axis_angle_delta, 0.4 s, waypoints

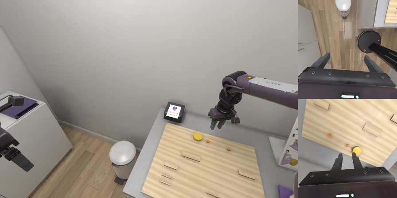R 471 -515 153, -1 0 -100, 18 98 0, 30. L 453 271 350, -1 0 -100, -71 -70 1, 110. Base. Camera 138 -28 737, 73 -25 -64, -32 -95 0

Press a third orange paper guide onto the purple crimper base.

right position: 0.1 -0.1 -10.5; rotation: -0.12 -0.71 0.69 0.7
left position: 0.0 -0.1 0.0
